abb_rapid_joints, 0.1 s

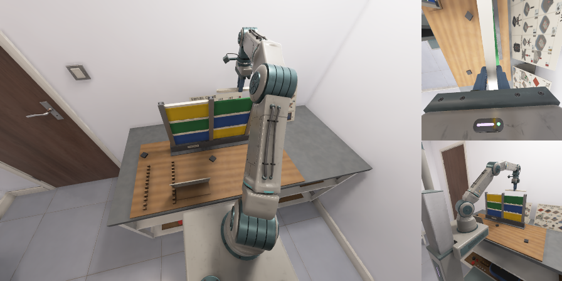R joints 22 39 16 54 -10 88 -96, 658 -157 468, -1 0 -100, 100 -7 -1, 19. Torso joints 607. Base. Head -11 49. Camera 0 135 855, 64 -13 -76, -20 -98 0
MoveAbsJ [22.2,39.5,15.8,53.8,-9.9,88.2,-95.8], vmax, fine, tool0;
g_MoveTo 18.9;
Set_torso [606.7];
Set_base [0.0,0.0,0.0];
Set_head [-11.4,49.2];

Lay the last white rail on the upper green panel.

MoveAbsJ [20.4,41.4,16.4,51.6,-10.8,88.4,-97.4], vmax, fine, tool0;
g_MoveTo 0.2;
Set_base [-0.1,0.0,0.0];
Set_head [-11.3,49.2];
